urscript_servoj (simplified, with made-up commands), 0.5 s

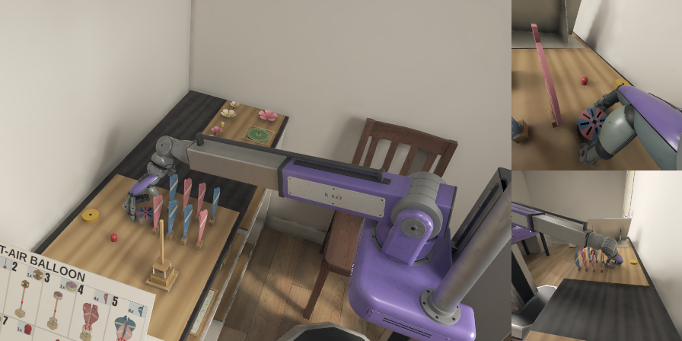R joints 9 77 290 40 -73 -53, 808 12 37, -29 24 -92, 76 65 -7, 71, tips 15 4 122, 24 91 123, 6 91 123, -9 31 79, -19 32 71. Torso joints 700. Base. Camera 279 830 1026, 17 -76 -63, -94 -32 13
servoj([0.1613, 1.3413, 0.290, 0.6997, -1.2659, -0.9193])
rq_move(60)
set_thumb([0.015, 0.004, 0.122])
set_index([0.024, 0.091, 0.123])
set_middle([0.006, 0.091, 0.123])
set_ring([-0.009, 0.031, 0.079])
set_little([-0.019, 0.032, 0.071])
set_torso([0.700])
set_base([0.000, 0.000, 0.0000])

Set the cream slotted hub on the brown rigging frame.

rq_move(106)
set_thumb([0.015, 0.011, 0.122])
set_index([0.024, 0.077, 0.123])
set_middle([0.006, 0.081, 0.123])
set_ring([-0.009, 0.031, 0.078])
set_little([-0.018, 0.032, 0.070])
